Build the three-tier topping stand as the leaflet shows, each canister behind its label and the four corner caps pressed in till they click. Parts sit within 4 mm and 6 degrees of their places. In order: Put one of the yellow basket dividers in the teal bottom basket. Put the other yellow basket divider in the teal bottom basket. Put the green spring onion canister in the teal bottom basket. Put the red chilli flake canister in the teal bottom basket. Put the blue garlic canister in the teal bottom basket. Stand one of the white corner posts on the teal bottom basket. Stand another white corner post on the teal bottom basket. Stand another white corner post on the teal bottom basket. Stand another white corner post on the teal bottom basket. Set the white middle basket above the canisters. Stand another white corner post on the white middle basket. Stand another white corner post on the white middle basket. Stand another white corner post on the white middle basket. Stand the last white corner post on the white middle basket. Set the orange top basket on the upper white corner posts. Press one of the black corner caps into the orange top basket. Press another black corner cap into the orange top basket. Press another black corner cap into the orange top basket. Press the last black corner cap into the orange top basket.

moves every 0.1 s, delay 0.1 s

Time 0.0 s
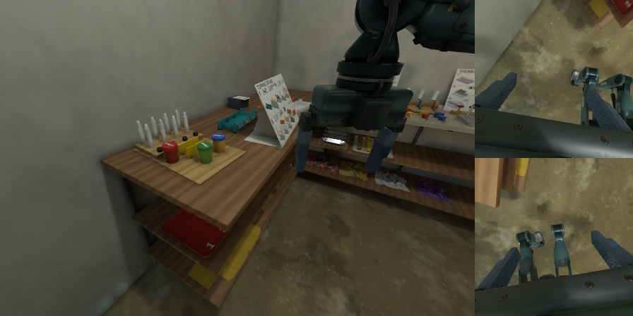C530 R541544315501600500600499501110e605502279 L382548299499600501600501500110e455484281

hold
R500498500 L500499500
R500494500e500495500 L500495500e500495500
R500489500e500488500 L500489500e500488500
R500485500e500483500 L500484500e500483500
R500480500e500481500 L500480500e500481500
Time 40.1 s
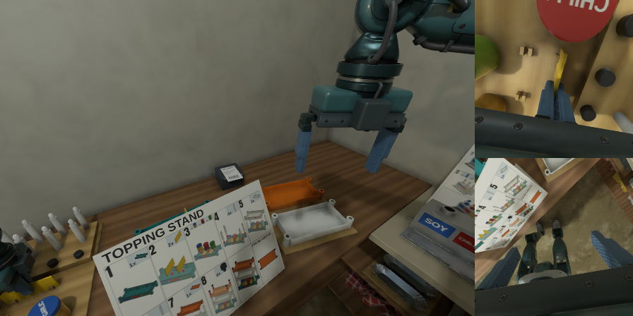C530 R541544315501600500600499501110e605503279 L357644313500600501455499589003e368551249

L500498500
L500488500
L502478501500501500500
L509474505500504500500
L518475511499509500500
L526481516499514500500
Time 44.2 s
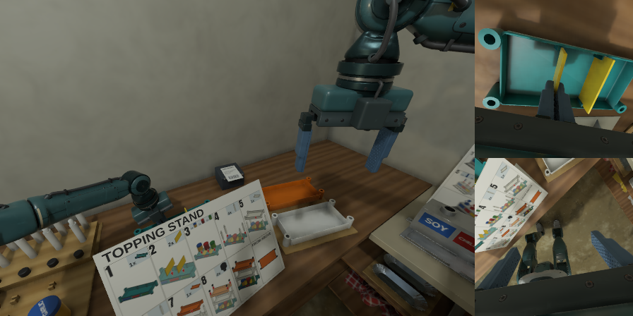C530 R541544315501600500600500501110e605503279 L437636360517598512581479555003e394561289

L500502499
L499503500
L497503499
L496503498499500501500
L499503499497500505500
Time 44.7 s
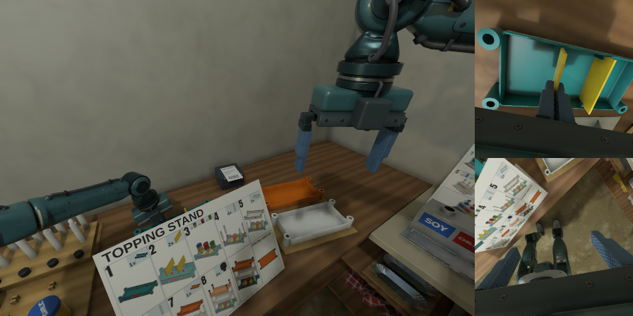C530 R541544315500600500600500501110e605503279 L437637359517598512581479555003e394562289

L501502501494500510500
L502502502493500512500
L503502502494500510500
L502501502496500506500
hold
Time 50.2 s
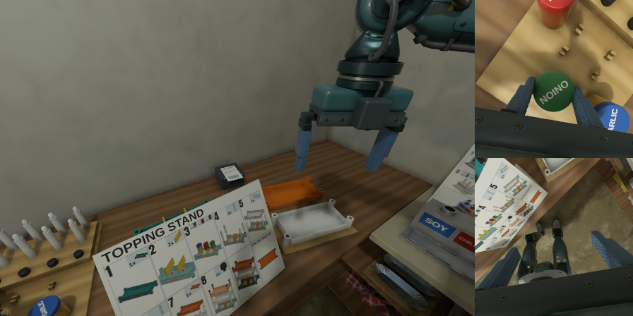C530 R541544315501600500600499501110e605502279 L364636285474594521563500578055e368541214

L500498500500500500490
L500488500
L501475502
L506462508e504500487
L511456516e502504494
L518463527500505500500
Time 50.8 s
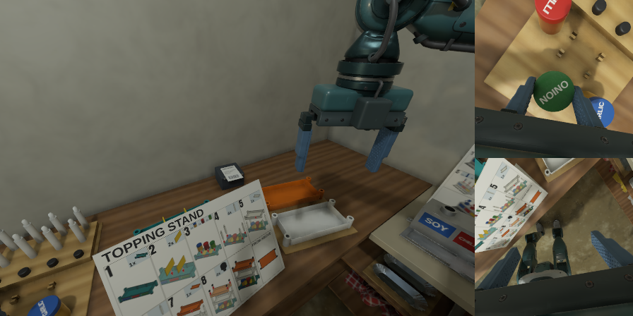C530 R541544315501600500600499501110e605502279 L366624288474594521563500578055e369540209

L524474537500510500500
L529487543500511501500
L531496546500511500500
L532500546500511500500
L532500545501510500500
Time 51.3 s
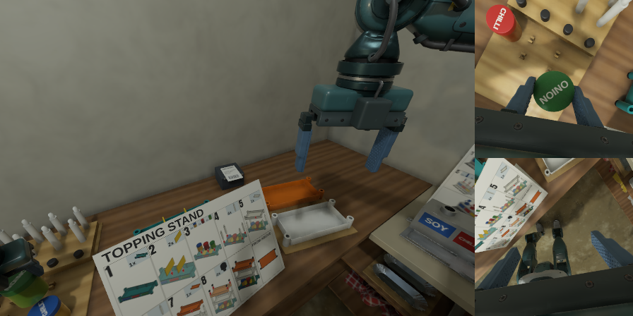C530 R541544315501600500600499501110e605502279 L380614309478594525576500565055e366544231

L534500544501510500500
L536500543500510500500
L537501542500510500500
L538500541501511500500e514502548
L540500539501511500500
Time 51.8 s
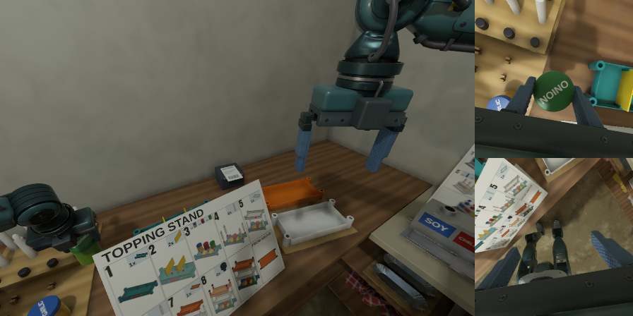C530 R541544315501600500600499501110e605502279 L397615331482594529586500551055e369547252

L541500537501510500500
L543501536500510500500
L543500535500510500500
L545500533500511500500
L546500531501511500500
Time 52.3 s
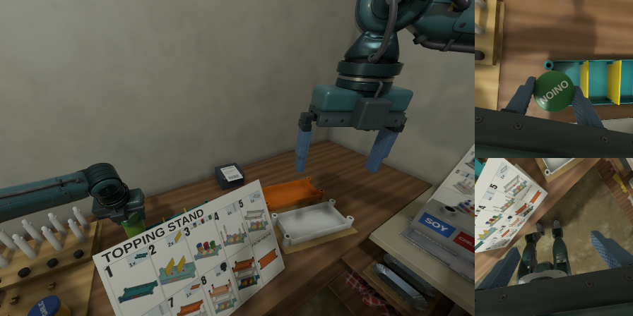C530 R541544315501600500600499501110e605502279 L423615353489594532595500532055e383550281

L547500530501510500500e532502533
L547500529500510500500e535499532
L548500528500510500500
L547500528501510500500
L545502526501510499500
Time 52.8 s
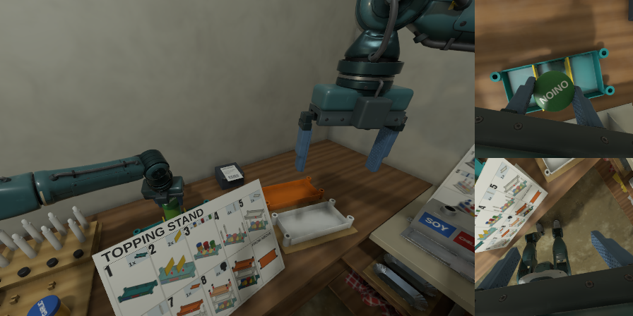C530 R541544315501600500600499501110e605502279 L448615370495594533599501513055e403551298

L539505522500509499500
L525512514500506500500
L512517507
L503512502
hold
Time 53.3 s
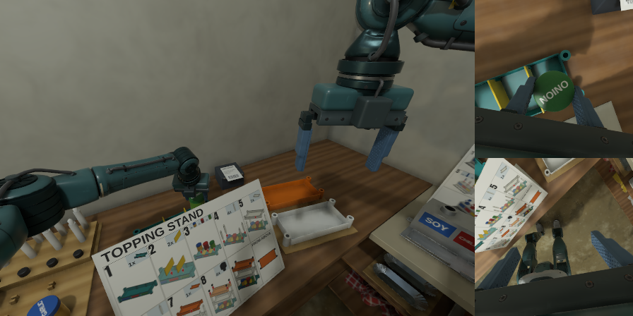C530 R541544315501600500600499501110e605502279 L463621378499594534600500501055e415555304

hold
hold
L500500500
L500505500
L500514499
L500522499501500500500e502506499
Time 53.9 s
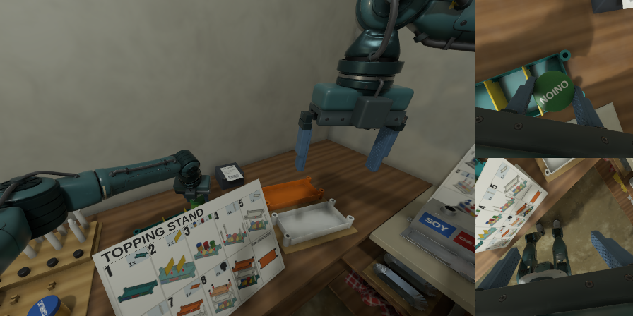C530 R541544315501600500600499501110e605502279 L463623378499594534600500502055e416557304

L500526499e504509499
L500523499
L500517500
L500510500500500500512
hold
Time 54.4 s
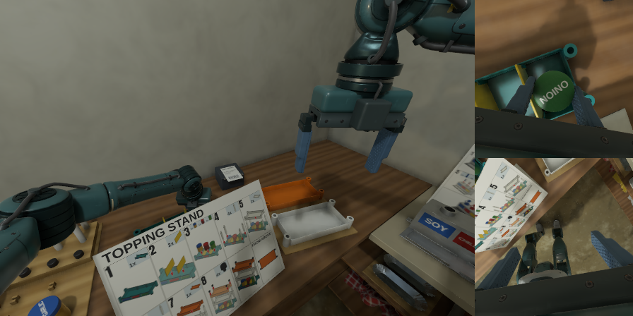C530 R541544315501600500600499501110e605503279 L463635378499594535600500502056e418562303

L500501500
hold
L500494500
L500483500
L492475496499499500518
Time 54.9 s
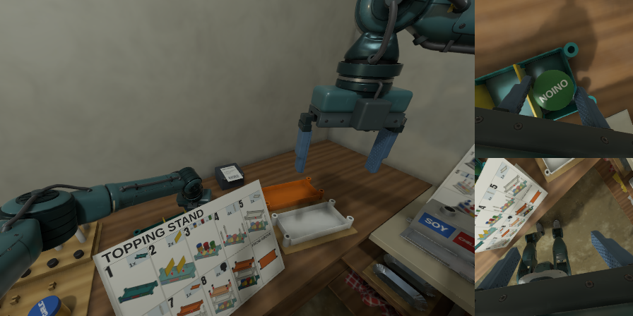C530 R541544315501600500600499501110e605503279 L463633378499594535600500502067e417560303

L480473488498498499500
L467479480498498499500
L459490475497497500500e460488481
L455497473496496500500
L454499473496496499500
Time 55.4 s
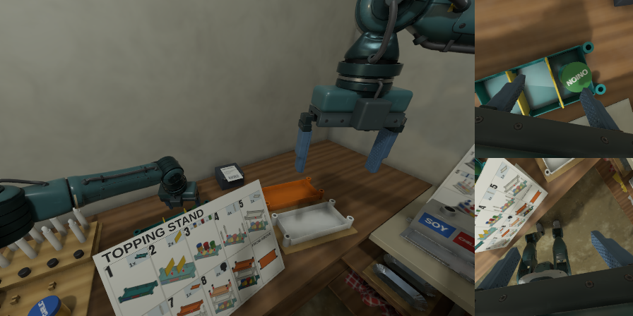C530 R541544315500600500600500501110e605502279 L448623369499595531600499506085e399554295

L453499472496497499500
L453500471495497499500
L454500472495496499500
L455499473496496500500e474491470
L454498473496496500500
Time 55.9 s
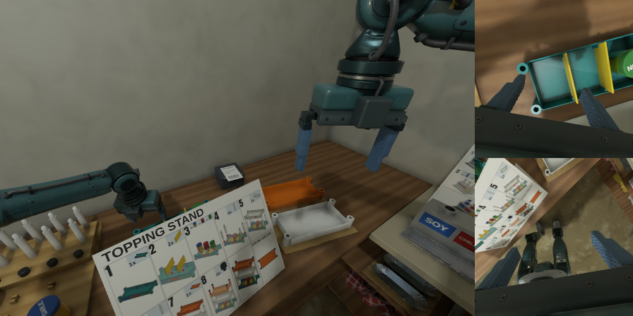C530 R541544315500600500600500501110e605502279 L423622353499597524599498513085e381551278

L454498472496496499500
L453500472496497499500
L454499472496497500500
L455499472496496500500
L454499473496496499500
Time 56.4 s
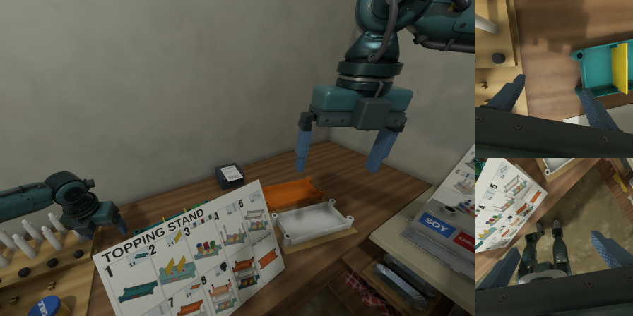C530 R541544315501600500600499501110e605503279 L400622339498598518598498519085e372549262

L454499473496496499500
L454498473496496500500
L454498472496496500500
L454498472496496499500
L454499472496497499500
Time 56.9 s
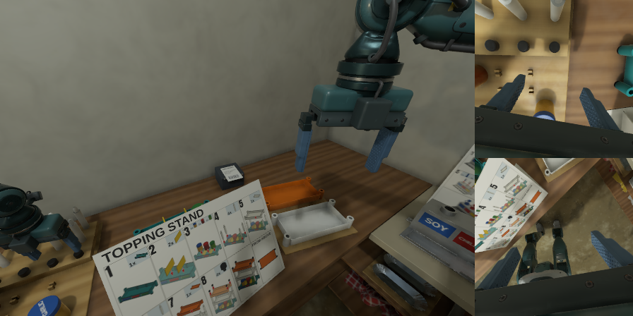C530 R541544315500600500600500501110e605503279 L372621322499599510596499527085e367546243

L454499473496497500500
L455498473496496500500
L455498473496496499500
L456500473496496499500
L459503476497497500500
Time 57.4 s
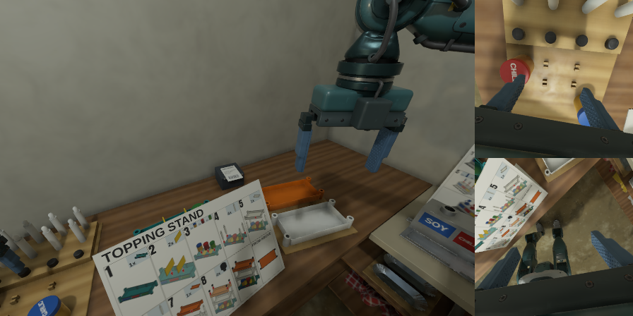C530 R541544315500600500600500501110e605503279 L347620307500600503594499533085e366544235

L469509481498498500500
L484516490
L494515497499499500500
L499508500
L500502500500500501500
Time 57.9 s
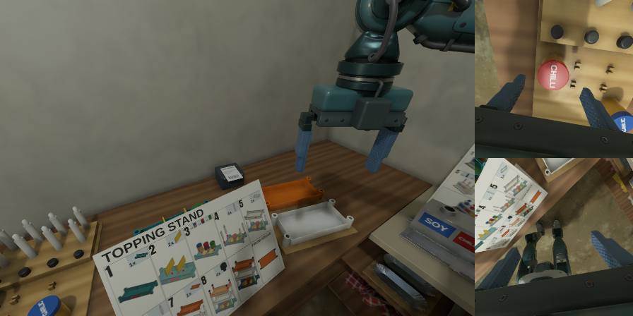C530 R541544315501600500600499501110e605502279 L336625300501600500593499536085e366545236

hold
hold
L499507502
L498514502500500500484
L499520502
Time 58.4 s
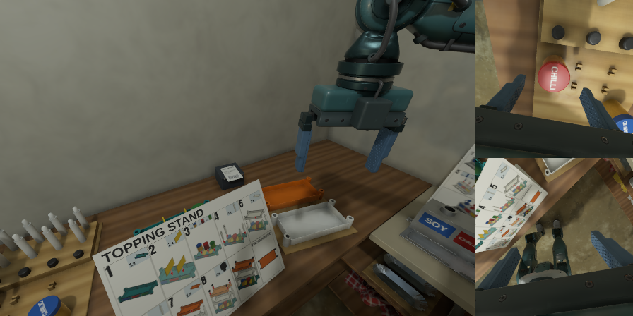C530 R541544315501600500600499501110e605503279 L336628301500600500593500536085e366546238

L499521501
L500519501
L500514499
L500507500
L500502500
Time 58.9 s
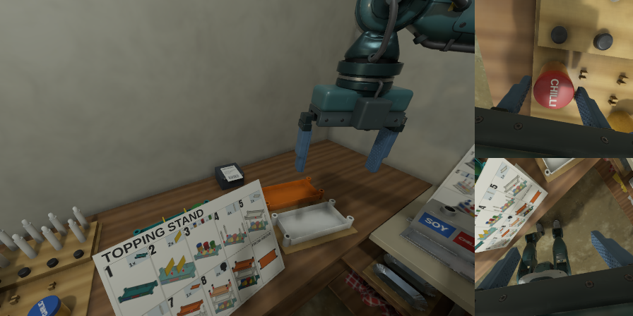C530 R541544315501600500600499501110e605503279 L336637301500600500593500536069e366548241

L500500500
L500500500500500500460
L500500500500500500460
L500500500500500500460
L500500500500500500460
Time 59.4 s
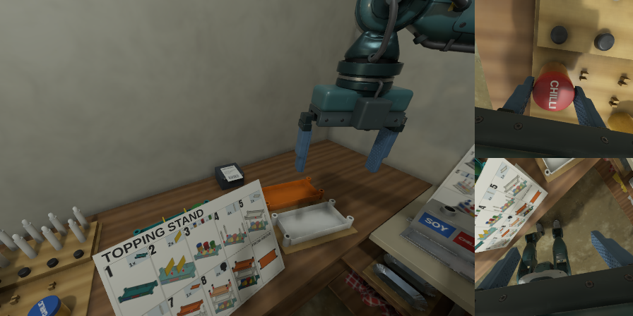C530 R541544315501600500600499501110e605503279 L336637301500600500593500536056e366548241

L500500500500500500490
L500500500500500500490
L500498500500500500490
L501488501
L505479503
L520479511
L535484521
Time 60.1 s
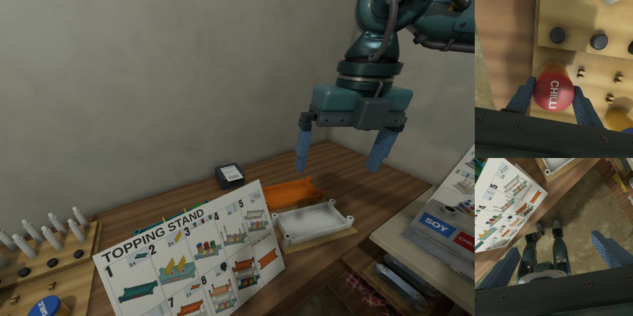C530 R541544315501600500600499501110e605503279 L337631302500600500593500536055e366546239

L544489526
L546493526
Re500500500 L546494526e503500518
L546494527
L545493527
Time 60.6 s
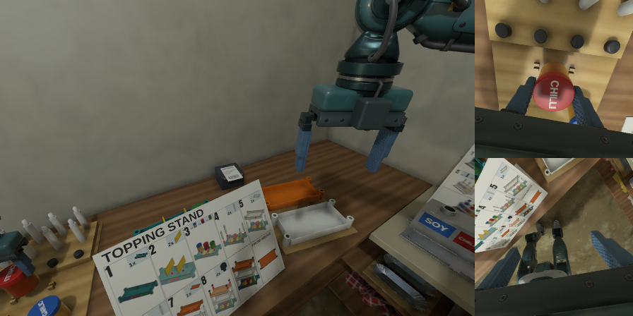C530 R541544315501600500600499501110e605502279 L359627315500600500593500536055e367547244

L546495525
L546495526
L546495526
L546494527
L545493527e514501532
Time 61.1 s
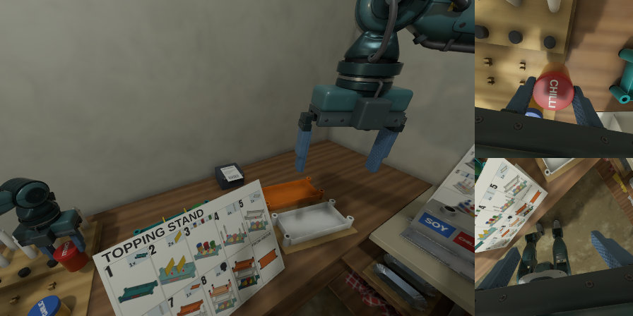C530 R541544315501600500600499501110e605503279 L387623331500600500593500536055e372549262

L545494526e516499532
L545494526e519501533
L546494526e522501534
L546494526
L546494527
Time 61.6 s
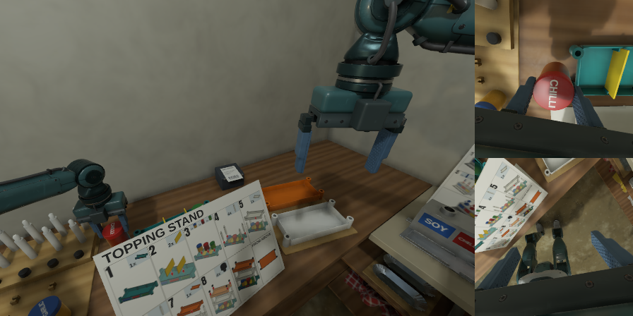C530 R541544315501600500600499501110e605503279 L412620346500600499593500536055e383550281

L545494527501500500500
L545494526
L545494526
L544496525e539500529
L540500522e538499525
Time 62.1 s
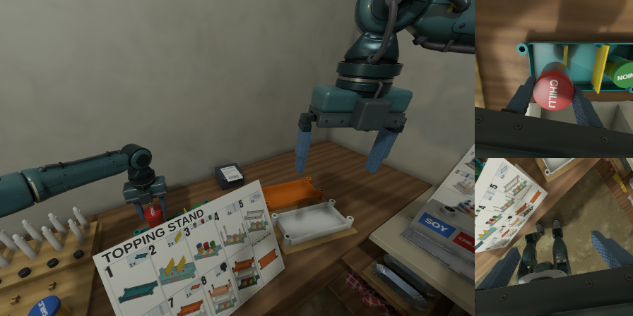C530 R541544315501600500600499501110e605503279 L436617360501600500593500536055e402551297

L526508515
L512515507
L502512502
L500504500
hold
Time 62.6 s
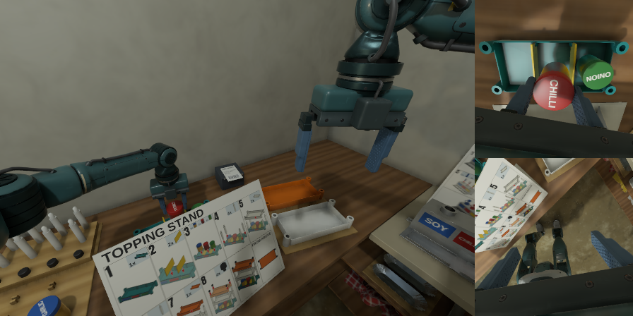C530 R541544315501600500600499501110e605502279 L446622366500600500593499536055e410552301

hold
L499510500500500501500
L500520499
L500526499
L500526500
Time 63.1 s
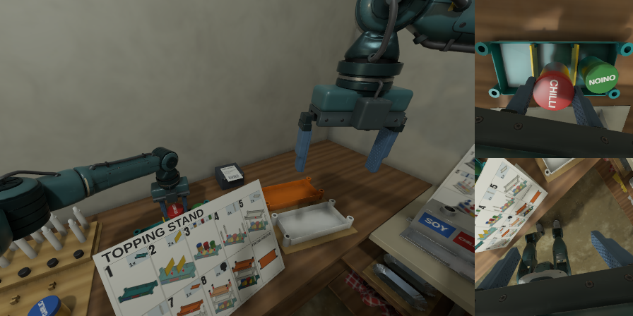C530 R541544315501600500600499501110e605503279 L446627365500600500593500536055e411556301

L500521500
L500515500500500500512
L500507500
hold
hold
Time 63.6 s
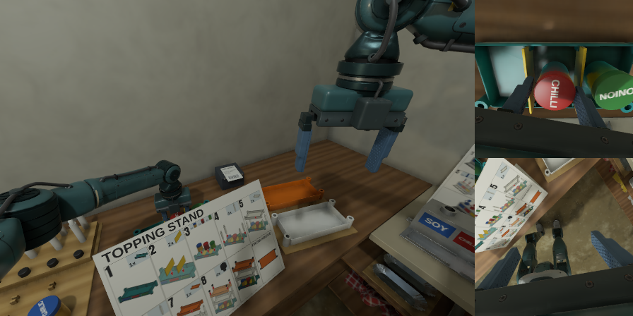C530 R541544315501600500600499501110e605503279 L446636365500600500593500536067e413560302

L500498500500500500503
L500488500
L498477498500500500515
L489473489e479482494
L479475477
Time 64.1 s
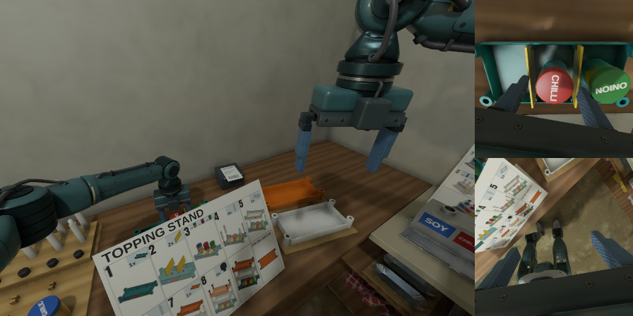C530 R541544315500600500600500501110e605503279 L445629365500600500593500536083e408555300

L470483467
L465492462
L464497460
L463498460
L463497460
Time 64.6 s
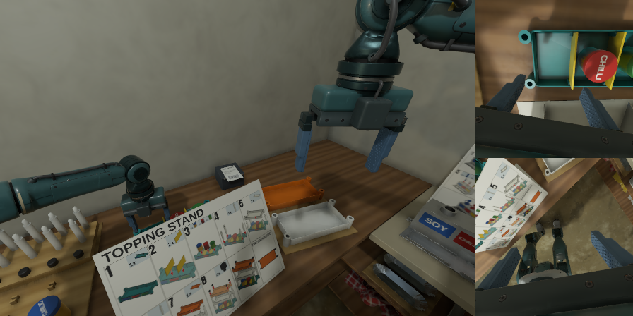C530 R541544315500600500600500501110e605503279 L428622346499600501593500536085e385551283

L463497459
L464497460
L464497460
L464497460
L463497460499500500500
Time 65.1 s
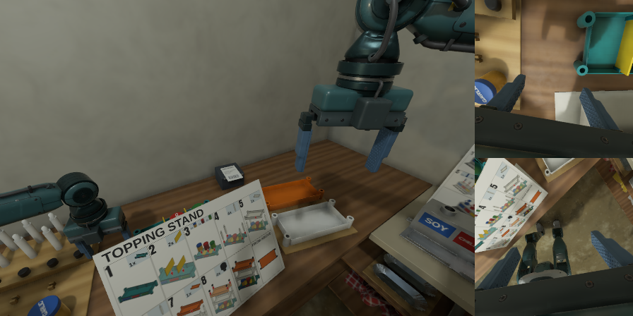C530 R541544315500600500600500501110e605503279 L408621324499600501593500536085e370548258

L464497460
L464497461
L466499463
L470503467
L481512478
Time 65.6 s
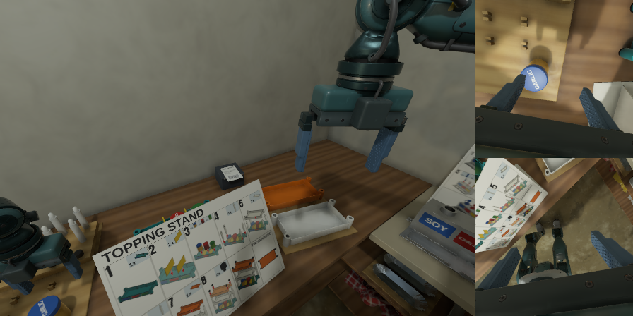C530 R541544315500600500600500501110e605503279 L389619303499600501593500536085e366544232

L491517490
L497512497
L499505500
hold
hold
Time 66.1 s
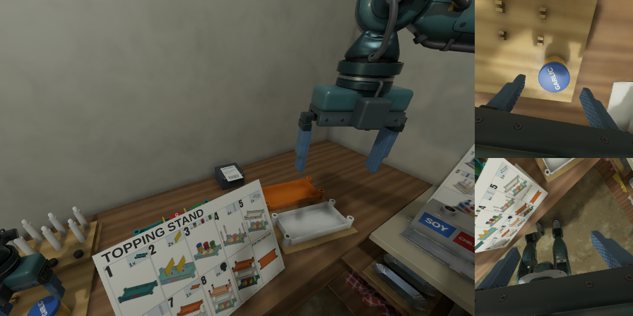C530 R541544315501600500600499501110e605502279 L385625298499600500593501536085e366544231

L501507500
L501515500500500499484
L500521500
L500522500
L500520500
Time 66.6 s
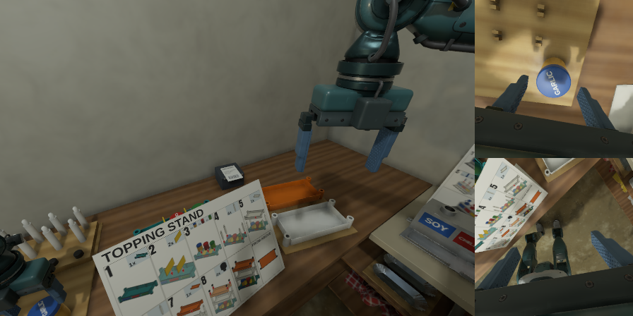C530 R541544315501600500600499501110e605502279 L385632298500600500593500536069e366545234

L500515500
L500508500
L500502500
hold
L500500500500501500460
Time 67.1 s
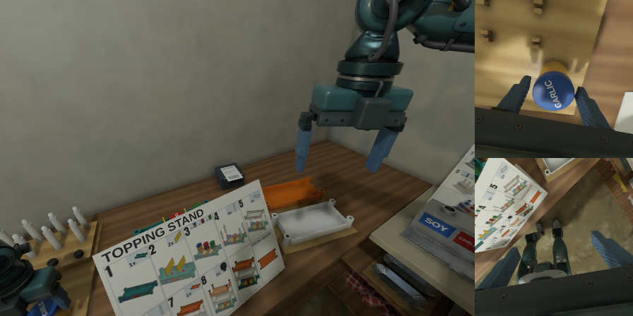C530 R541544315501600500600499501110e605502279 L385637298500600500593500536069e366546235

L500500500500501500460
L500500500500500500460
L500500500500500500460
L500500500500500500490
L500500500500500500490
L500498500500500500490
L501488502
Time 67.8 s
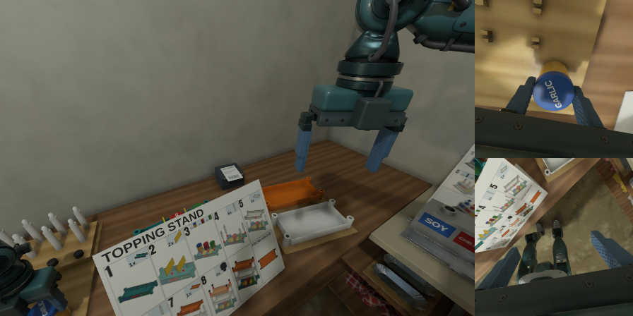C530 R541544315501600500600499501110e605502279 L385637298500600500594500535056e366546235

L504478506
L515477518
L526481532
L532485540e505505543
L533488542e509503547
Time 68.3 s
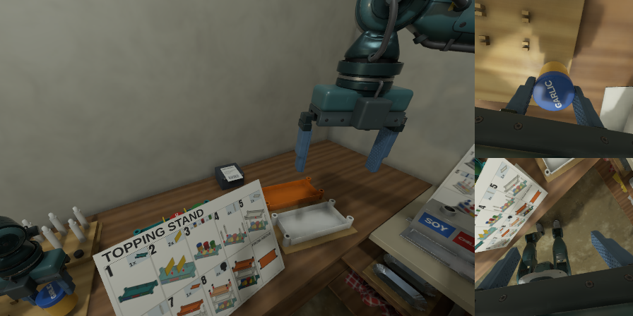C530 R541544315501600500600499501110e605502279 L393627308500600500594500535056e367547246

L533489542e513502548
L533490541
L533490542
L533490542
L534489542
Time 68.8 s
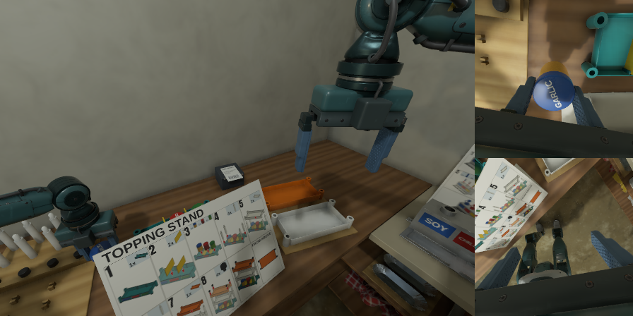C530 R541544315501600500600499501110e605503279 L411622331500600499594500535056e376548271

L533490541
L532492540e530498537
L529495536
L520505525
L510515511
